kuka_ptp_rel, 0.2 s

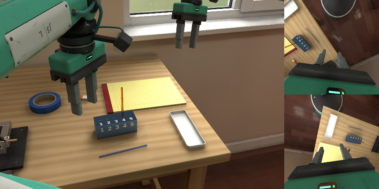R joints 118 64 -107 99 -62 93 -131, 545 -367 258, -8 25 -96, 25 94 23, 55. L joints 108 26 -92 98 -73 94 -100, 554 62 264, -1 1 -100, -14 99 1, 40. Torso joints 627. Camera 179 387 582, 49 -70 -52, -81 -58 1

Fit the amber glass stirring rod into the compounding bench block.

R: PTP_REL {A1 -2.04, A2 0.67, A3 0.58, A4 -0.92, A5 4.23, A6 -3.13, A7 3.82}
L: PTP_REL {A1 -0.78, A2 -0.26, A3 -0.65, A4 0.48, A5 -0.89, A6 -1.40, A7 3.98}
